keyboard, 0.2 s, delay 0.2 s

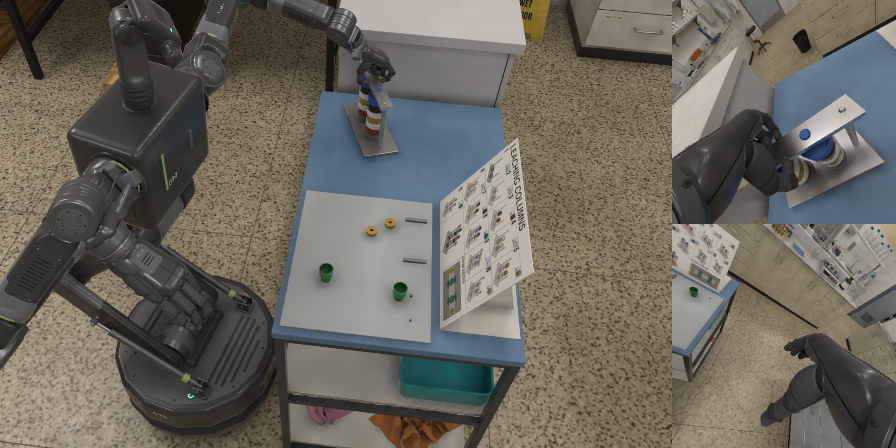R -239 856 563, 0 100 0, 95 0 -32, 96, tips 15 -12 123, 21 106 124, 4 106 125, -13 107 122, -28 104 102. L 151 1108 1496, 1 100 0, -97 0 -23, 19, tips 17 -23 107, 17 -70 107, 6 -45 63, -10 -42 56, -22 -41 51. Base. Camera 1283, 3 76 65, 100 -3 0

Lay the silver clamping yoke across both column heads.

L> d1 f4 s1 x15
